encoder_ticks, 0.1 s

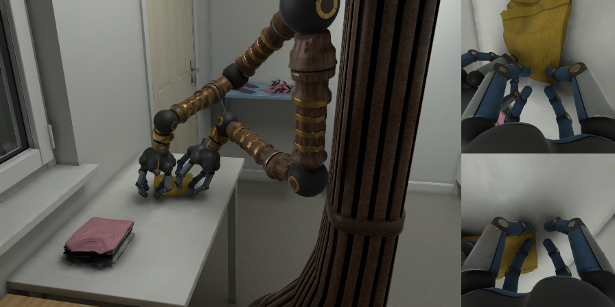R joints 41 50 -109 99 32 -78 99, 610 -70 829, 26 -1 -97, 85 -48 23, 41, tips 0 -30 179, 30 0 179, 0 30 179, -30 0 179. L joints 37 -8 -85 102 -36 -82 109, 491 -107 847, 54 9 -84, -36 -87 -33, 47, tips 0 34 179, 33 0 179, 0 -33 179, -33 0 179. Torso joints 510. Base. Camera 85 1178 1521, 17 -91 -38, -98 -18 -1
2515,2614,811,3178,2415,1164,3178,41,0,-30,179,30,0,179,0,30,179,-30,0,179,2466,1953,1082,3210,1640,1114,3284,47,0,34,179,33,0,179,0,-33,179,-33,0,179,510,0,0,2048

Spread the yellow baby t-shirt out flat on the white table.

2519,2611,808,3176,2413,1171,3178,41,0,-30,179,31,0,179,0,30,179,-42,-4,183,2466,1953,1083,3195,1640,1128,3290,47,0,33,179,33,0,179,0,-33,179,-33,0,179,509,0,0,2048
